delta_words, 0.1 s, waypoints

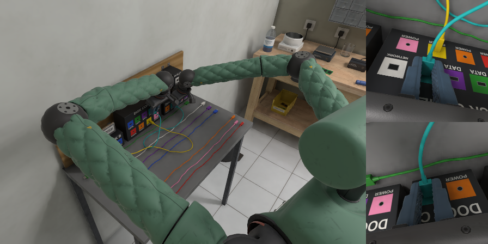R -17 829 1104, -27 94 22, -63 0 -78, 16. L -121 770 974, -26 94 21, -63 0 -78, 16. Camera 875, 2 65 76, 100 -3 0

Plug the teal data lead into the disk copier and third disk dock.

R right 0 tipaway 0 open 10 L right 1 tipaway 0 open 10
